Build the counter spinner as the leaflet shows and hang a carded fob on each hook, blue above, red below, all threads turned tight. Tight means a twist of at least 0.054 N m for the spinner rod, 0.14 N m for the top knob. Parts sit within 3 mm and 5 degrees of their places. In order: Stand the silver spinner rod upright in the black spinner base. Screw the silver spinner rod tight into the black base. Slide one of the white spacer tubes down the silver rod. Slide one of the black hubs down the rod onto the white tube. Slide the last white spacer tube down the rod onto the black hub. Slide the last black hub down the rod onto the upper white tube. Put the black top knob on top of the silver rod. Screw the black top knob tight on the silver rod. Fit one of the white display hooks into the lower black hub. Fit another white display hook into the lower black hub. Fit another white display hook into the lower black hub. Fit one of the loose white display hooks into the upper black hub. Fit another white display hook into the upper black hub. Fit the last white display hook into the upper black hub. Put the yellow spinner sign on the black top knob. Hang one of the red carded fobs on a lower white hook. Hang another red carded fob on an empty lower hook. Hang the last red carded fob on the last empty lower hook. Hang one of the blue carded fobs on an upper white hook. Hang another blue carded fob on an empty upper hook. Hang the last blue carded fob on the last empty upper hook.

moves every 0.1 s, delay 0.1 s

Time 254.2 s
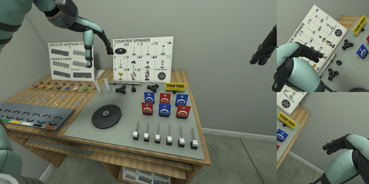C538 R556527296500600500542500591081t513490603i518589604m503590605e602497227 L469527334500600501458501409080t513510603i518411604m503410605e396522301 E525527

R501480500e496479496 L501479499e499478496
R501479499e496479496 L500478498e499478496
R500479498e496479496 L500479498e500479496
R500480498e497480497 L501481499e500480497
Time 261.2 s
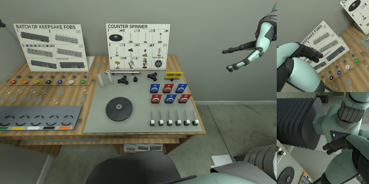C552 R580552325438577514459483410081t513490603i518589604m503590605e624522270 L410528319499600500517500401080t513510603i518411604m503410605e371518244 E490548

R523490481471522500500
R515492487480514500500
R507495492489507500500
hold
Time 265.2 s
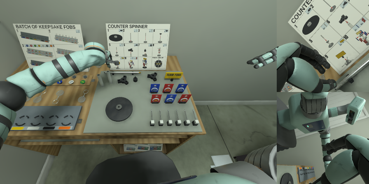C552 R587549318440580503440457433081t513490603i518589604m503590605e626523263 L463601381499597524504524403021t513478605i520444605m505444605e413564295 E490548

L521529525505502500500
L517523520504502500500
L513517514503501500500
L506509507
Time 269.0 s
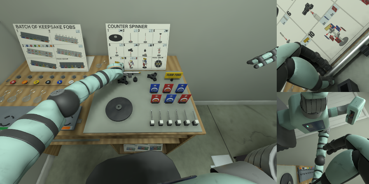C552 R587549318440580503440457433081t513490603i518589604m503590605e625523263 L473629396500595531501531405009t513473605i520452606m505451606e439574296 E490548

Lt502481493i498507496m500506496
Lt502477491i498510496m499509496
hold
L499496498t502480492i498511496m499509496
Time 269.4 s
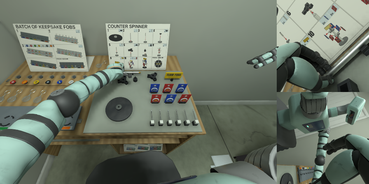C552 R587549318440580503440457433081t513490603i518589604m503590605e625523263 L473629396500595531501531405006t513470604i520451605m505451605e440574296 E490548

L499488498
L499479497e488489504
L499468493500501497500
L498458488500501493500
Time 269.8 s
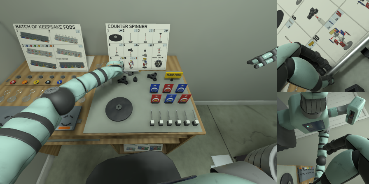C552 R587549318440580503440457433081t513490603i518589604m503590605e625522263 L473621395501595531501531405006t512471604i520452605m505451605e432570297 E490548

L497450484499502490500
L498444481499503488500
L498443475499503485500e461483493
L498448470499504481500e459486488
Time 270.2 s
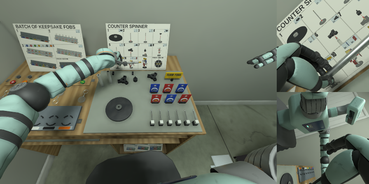C552 R587549318440580503440457433081t513490603i518589604m503590605e626523263 L473599387519593530504530405006t512471604i520452605m505451605e415564295 E490548

L497458462499505476500
L497469455498506472500
L496483451497507469500
L496494450496507468500
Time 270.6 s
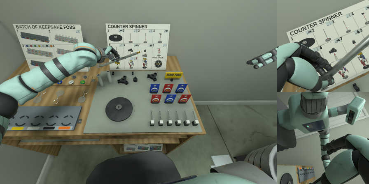C552 R587549318440580503440457433081t513490603i518589604m503590605e626523263 L473585369556579525507526404006t512471604i520452605m505451605e395567284 E490548

L497499450495507468500
L498502450494507467500
L499506450494507467500
L499509450494507468500
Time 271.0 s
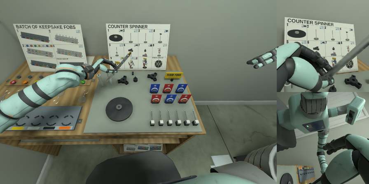C552 R587549319440580503440457433081t513490603i518589604m503590605e626523263 L473586347588546513508514401006t512471604i520452605m505451605e384580266 E490548

L499513451493507469500
L500516454493506471500t504479492
L499515464494504477500
L499511475495503484500
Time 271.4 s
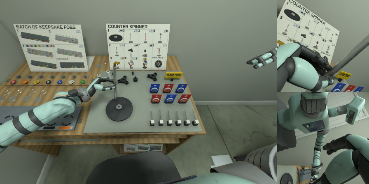C552 R587549319440580503440457433081t513490603i518589604m503590605e626523264 L473591328600508503503502400006t512471604i520452605m505451605e378583253 E490548

L500505487497502491500
hold
hold
hold
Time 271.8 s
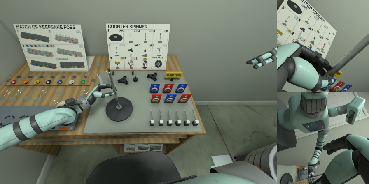C552 R587549319440580503440457433081t513490603i518589604m503590605e626523263 L473593325600500502502499400006t513471605i520452605m505451605e377580253 E490548

L500502499499501500500
L500506499498501500500
L500505499
hold
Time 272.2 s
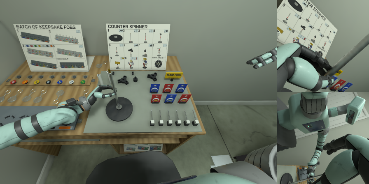C552 R587549319440580503440457433081t513490603i518589604m503590605e626523264 L473595325600500501501497400006t513471605i520452605m505451605e377579254 E490548

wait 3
L499499498
L499502499
L499503499
L499501499
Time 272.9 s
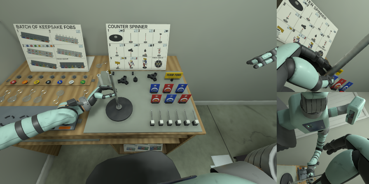C552 R587549319440580503440457433081t513490603i518589604m503590605e626523264 L473596325600500501501497400006t513471605i520452605m505451605e377579254 E490548

hold
hold
hold
hold
L500499499
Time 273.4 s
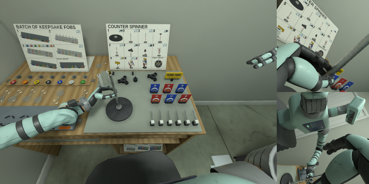C552 R587549319440580503440457433081t513490603i518589604m503590605e626523264 L473596325600500501501497400006t512470604i521452606m505451605e377579254 E490548

L500499499
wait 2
Lt502489497i498506498m500505498
Lt499500500i500501500m500501500
Lt500501500i500499500m500499500
Lt500501500i500498500m500498500
Lt500501500i500498500m500498500
Lt500502500i500497500m500497500
Lt500505499i500494499m500495499
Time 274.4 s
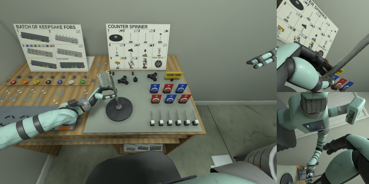C552 R587549319440580503440457433081t513490603i518589604m503590605e626523264 L473596325600500501501497400011t512473605i520449606m505449606e377579255 E490548

Li500495499
R499498499 Lt500503500i500497500
Lm500499500
hold
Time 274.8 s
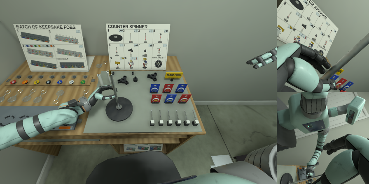C552 R587549319440580503440457433081t513490603i518589604m503590605e626523264 L473596325600500501501497400021t512478605i520444606m505444605e377579255 E490548

hold
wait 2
L493499499
L481499499
L475493501500502502500
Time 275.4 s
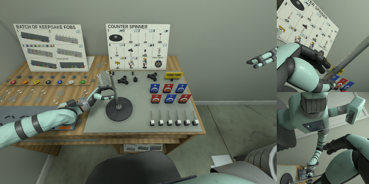C552 R587549319440580503440457433081t513490603i518589604m503590605e626523264 L470596325600500501501497400021t512478605i520444606m505444605e375575255 E490548

L476485506501506505500
L485474513502512510500
L497461520503518517500
L505456521504522521500
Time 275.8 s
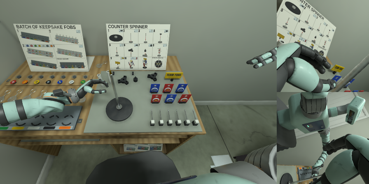C552 R587549319440580503440457433081t513490603i518589604m503590605e626523264 L464587331598515484484499401021t512477605i520444606m505444605e375548265 E490548

L507459516506523523500
L508464510508523523500
L508469505510523522500
L508472502512523520500
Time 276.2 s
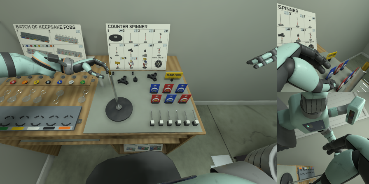C552 R587549319440580503440457433081t513490603i518589604m503590605e626523263 L466573335576548457452499413021t512477605i520444606m505444605e388521276 E490548

L508474501514523519500
L508476500515524518500
L508477499516523516500
L509478498518523514500
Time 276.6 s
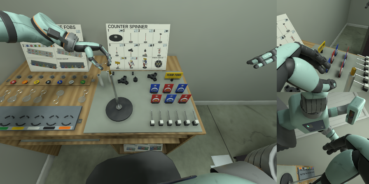C552 R587549319440580503440457433081t513490603i518589604m503590605e626523263 L469564335543576450424500435021t512477605i520444606m505444605e401509281 E490548

L509479496520523513500
L508481493520523511500
L507484491521523509500
L507489486522522508500
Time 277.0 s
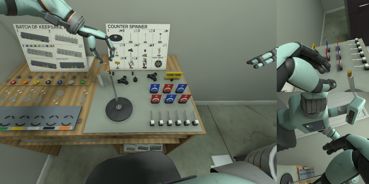C552 R587549319440580503440457433081t513490603i518589604m503590605e626523263 L471557334513594467406501465021t512477605i520444606m505444605e407501280 E490548

L507495481522522506500
L506500478520520504500
L504503479517517502500
L502503485511511501500
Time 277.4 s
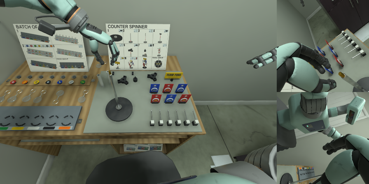C552 R587549319440580503440457433081t513490603i518589604m503590605e626523263 L474557327501600496400500495021t512477605i520444606m505444605e405496275 E490548

L500501493504505500500
hold
L499499499500500500500
hold
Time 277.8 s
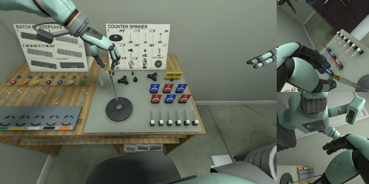C552 R587549319440580503440457433081t513490603i518589604m503590605e626523263 L474557325500600500400500499021t512477605i520444606m505444605e404496274 E490548

hold
hold
hold
hold
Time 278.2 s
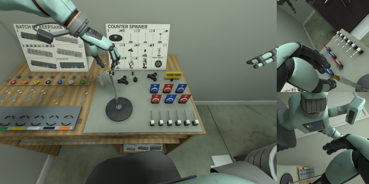C552 R587549319440580503440457433081t513490603i518589604m503590605e626523263 L474557325500600500400500499021t512477605i520444606m505444605e404496274 E490548

L499499498
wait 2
L499506498
L499513499
L500516499
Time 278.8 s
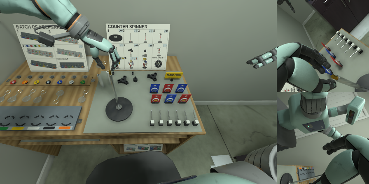C552 R587549319440580503440457433081t513490603i518589604m503590605e626523263 L474561325500600500400500499021t512477605i520444606m505444605e404497275 E490548

L500517499
L500516498
L499514498
L499508498
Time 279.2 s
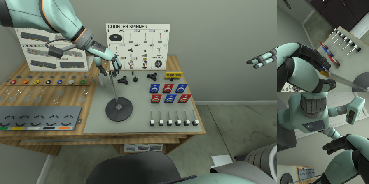C552 R587549319440580503440457433081t513490603i518589604m503590605e626523263 L475568325500600500400500499021t512477605i520444606m505444605e404500277 E490548

hold
hold
hold
Lt501493500i500506500m500504501
hold
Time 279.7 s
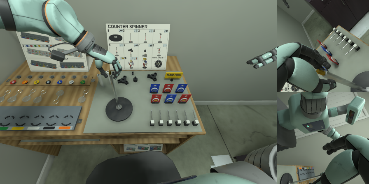C552 R587549319440580503440457433081t513490603i518589604m503590605e626523263 L475569325500600500400500499019t512476605i520445606m505445605e404500277 E490548

Li500507500m500505500
Lt500494500i499507500m500506500
Lt500494500i499507500m500506500
Lt500499500m500506500
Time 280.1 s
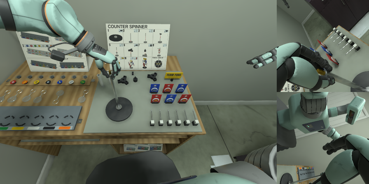C552 R587549319440580503440457433081t513490603i518589604m503590605e626523263 L475569325500600500400500499006t513471605i520453607m506451606e404500277 E490548

Lt500496499i500504499m500502499
Lt501491497i499505498m500503498
Lt501486495i499505497m499504497
hold
L499499499500507499500t501488496i498505498
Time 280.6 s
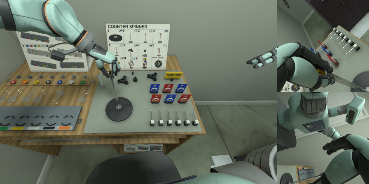C552 R587549319440580503440457433081t513490603i518589604m503590605e626523263 L474569325500600500400500499004t513469605i521454606m505452606e404501277 E490548

L500498499500521500500i498506498
L500498499500535500500
L500499499500546500500
L500499499500553500500e535514526
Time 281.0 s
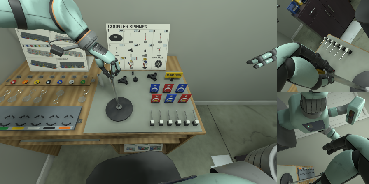C552 R587549319440580503440457433081t513490603i518589604m503590605e626523263 L474569325500600500407500537003t513469605i520454606m505452605e409507285 E490548

L500498499500555500500
L500498498500555500500
L500499498500555500500
L500498498500555501500
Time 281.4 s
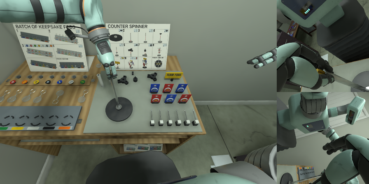C552 R587549318440580503440457433081t513490603i518589604m503590605e626522263 L474569325501600500465500594003t514468605i520454606m505452605e427510293 E490548

L500498497500554501500t499490497
L500498497500554501500e542486495
L500498497501555501500
L499498497501555501500
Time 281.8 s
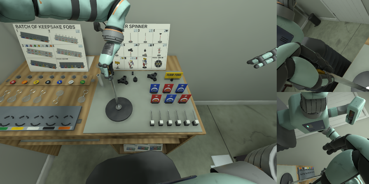C552 R587549318440580503440457433081t513490603i518589604m503590605e625522263 L474569325501600500545500589003t513469605i520454606m505452605e443505291 E490548

L499498497500556501500
L498498498500556501500
L498498498501555500500
L498498498501555500500
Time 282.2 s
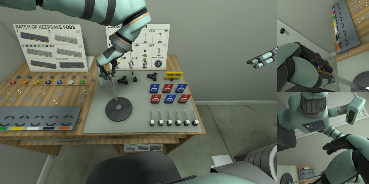C552 R587549318440580503440457433081t513490603i518589604m503590605e625522263 L474569325500600500596500526003t513469605i520455606m505452605e444496286 E490548

L498498498500555500500
L497498498500555500500
L498498499500555500500
L498498499500555500500
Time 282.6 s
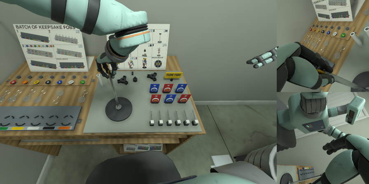C552 R587549319440580503440457433081t513490603i518589604m503590605e625523263 L474569325500600500584500446003t513469605i520455606m505452605e433490281 E490548

L498498499500555499500
L498499499500555499500
L498499499500555499500t498489496
L498499499500550499500
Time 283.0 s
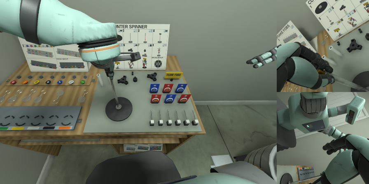C552 R587549319440580503440457433081t513490603i518589604m503590605e625523264 L475569325500600500517500401003t513469605i520455606m505453605e413493276 E490548

L497499500501542499500
L498499500501528499500
L498499500500513499500
hold
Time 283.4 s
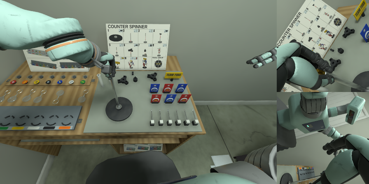C552 R587549319440580503440457433081t513490603i518589604m503590605e626523264 L475569325500600500465500406003t513469605i520455606m505452605e402498274 E490548

L499499499500500500500
hold
hold
L498498500t499494498i499502499m500502499
